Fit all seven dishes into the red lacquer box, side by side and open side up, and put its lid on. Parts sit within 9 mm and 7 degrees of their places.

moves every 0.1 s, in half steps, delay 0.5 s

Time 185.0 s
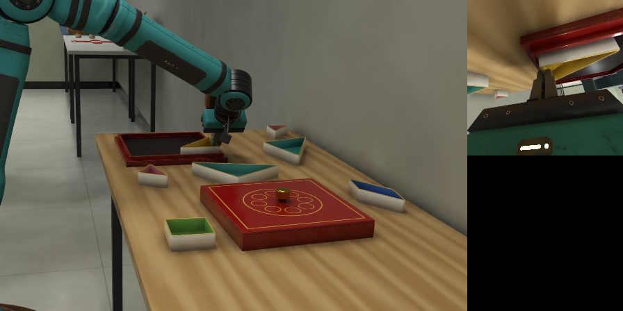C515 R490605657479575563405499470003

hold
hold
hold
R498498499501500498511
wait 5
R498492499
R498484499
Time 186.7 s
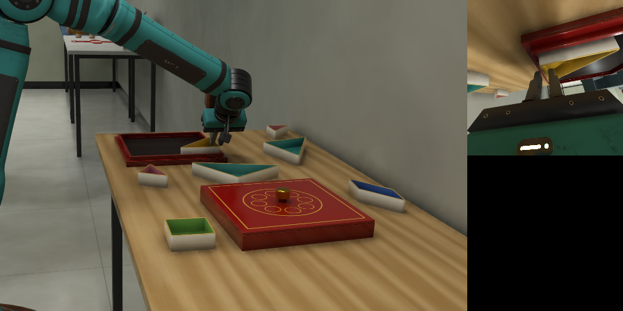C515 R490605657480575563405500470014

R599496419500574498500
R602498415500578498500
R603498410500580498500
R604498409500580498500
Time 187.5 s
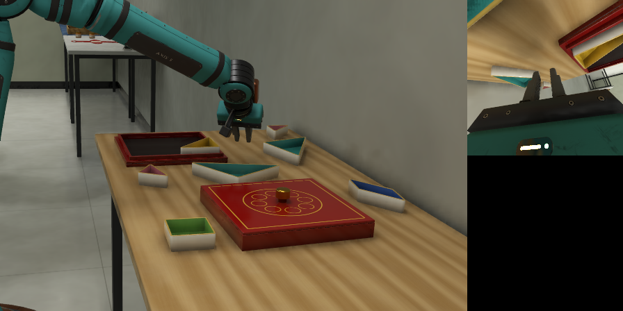C515 R511597641514575565403499523020

R594496410499576496500
R588496415498570496500
R582496418500566497500
R580496419499566497500
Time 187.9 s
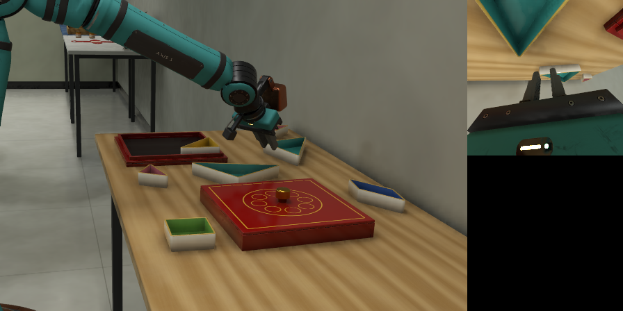C515 R528597625541575552422499563020

R580496415499568497500
R583496412499570497500
R586496407499574498500
R590496405498578498500
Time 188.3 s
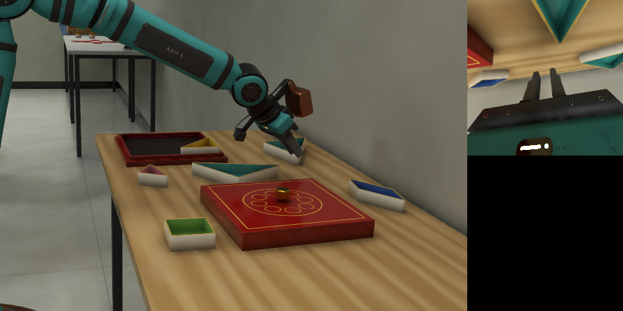C515 R542597612557575533451499587020

R589498403496580498500
R589500403496580498500
R580504407498574498500
R569508418497566499500
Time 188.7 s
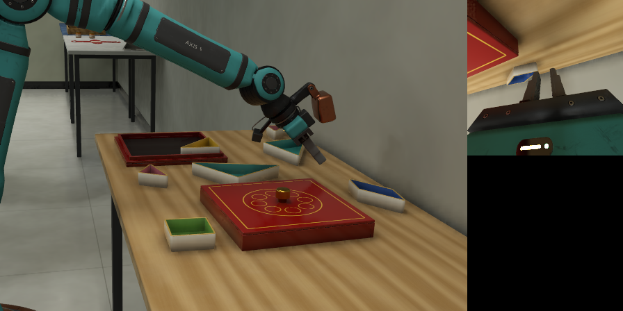C515 R557597597566575507491499600020

R551510436497550499500
R532508459497534499500
R517506479
R506500491499508498500
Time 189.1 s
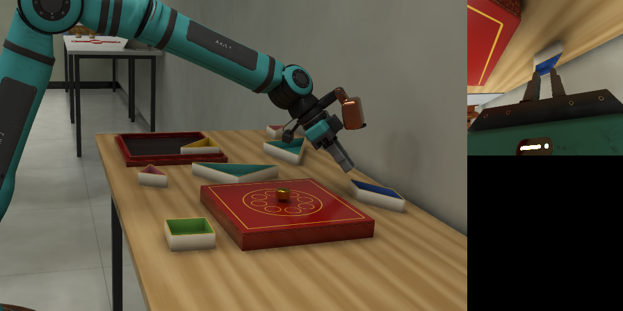C515 R570598583563575481530499595020

hold
hold
hold
R498508501
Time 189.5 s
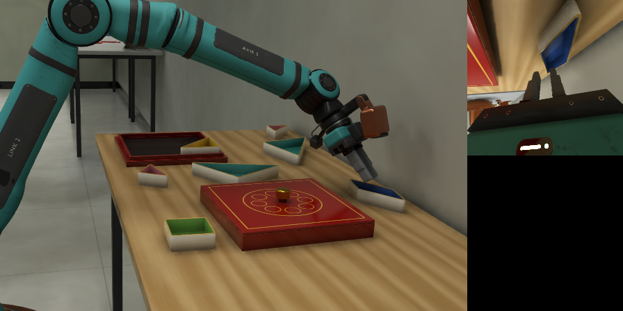C515 R581600572554575461559500581020

R500520500
R500532500
R499534498
R497530500
R497522500
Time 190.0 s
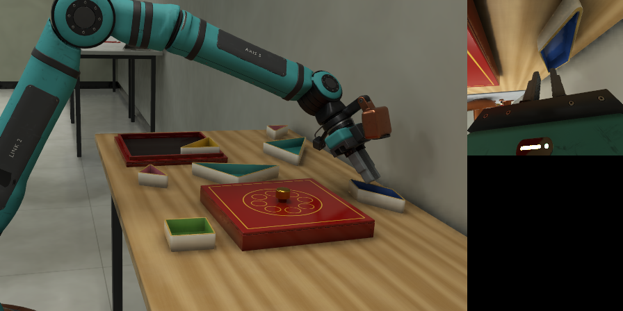C515 R581600571553574459561500579020

R498512501
hold
R497500500
hold
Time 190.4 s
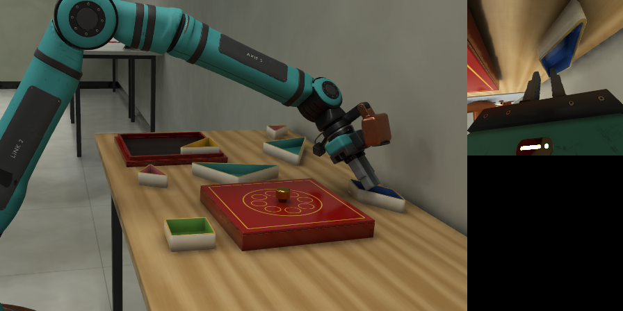C515 R582605571553574459561500579020

hold
hold
R497496500500500500480
hold
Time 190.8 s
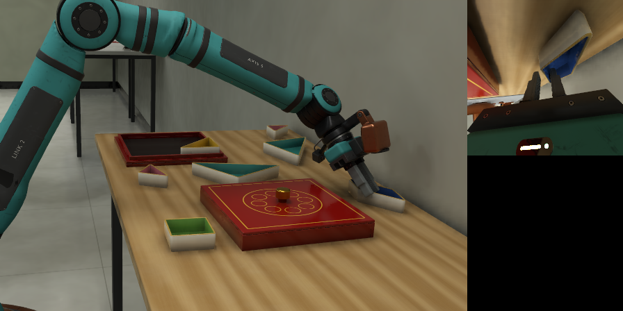C515 R582608571553574459561500579020

hold
hold
hold
hold
R497490500
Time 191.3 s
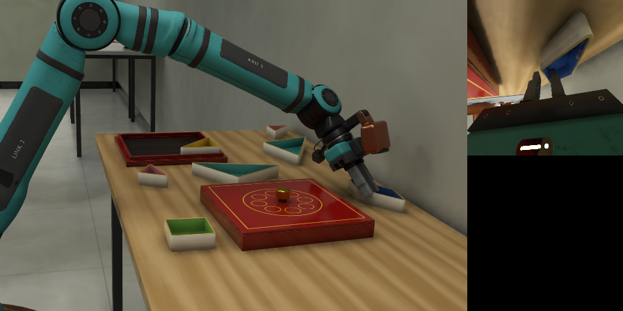C515 R582608571553574459561500579008

R497478500
R494452505500498500500
R488428514500492500500
R471414535500478500500
R452418559502462499500
R429440587502444499500
R412464609502432499500
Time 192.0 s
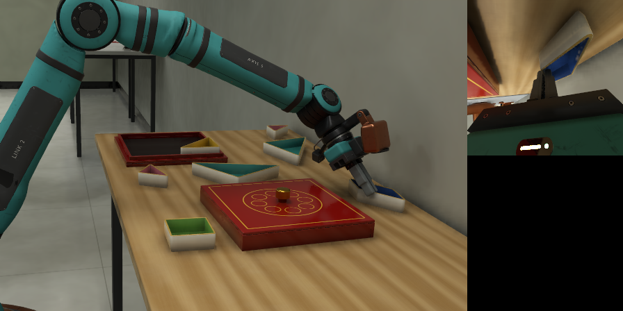C515 R581608571553574459561500579003

R402484620500424500500
R396494629500420500500
R394496628502418499500
R392498630502418500500
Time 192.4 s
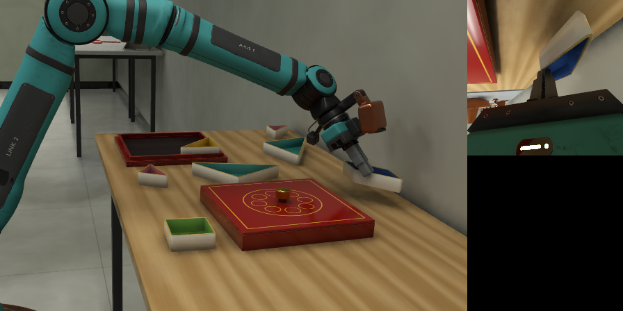C515 R578596576556575465553501585003

R394496624502422500500
R396498620502424500500
R397496616502426500500
R397498615502428501500
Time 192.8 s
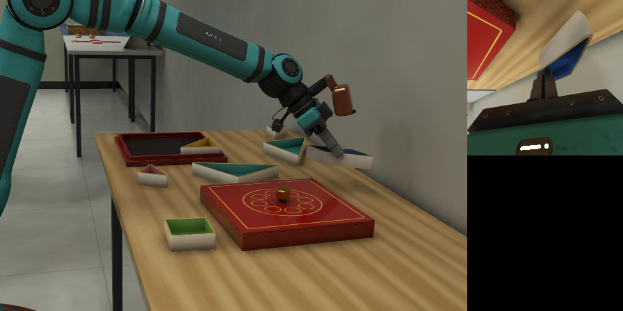C515 R565592592565574486521501598003

R393496617502426501500
R390498620502422501500
R385496623503420500500
R381496624503418500500
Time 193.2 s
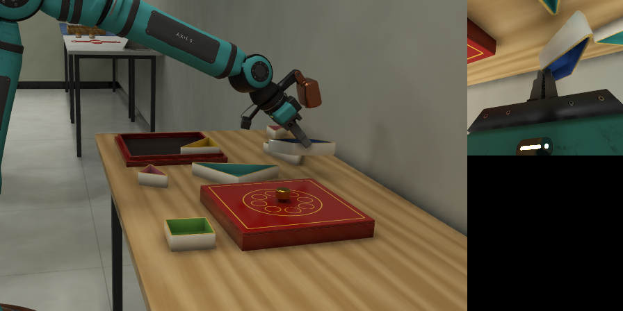C515 R546592615564575519470501596003

R379496626504418502500
R380496624502418503500
R378496623502418503500
R378496618501418502500
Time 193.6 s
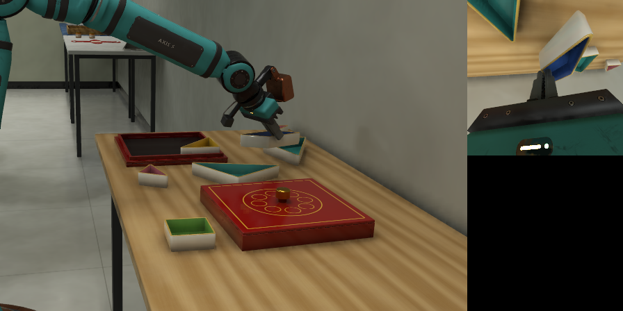C515 R531592632553575540439501579003

R379498614502418501500
R384502608502422502500
R402508591502434502500
R423516569500448502500
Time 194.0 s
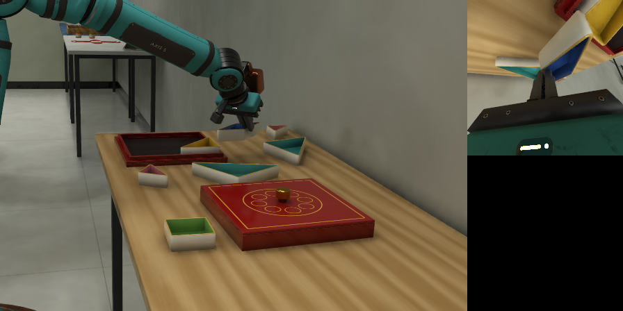C515 R510592654526575561408501538003

R450518545502466502500
R472516522
R487510509
R495502503500498500500
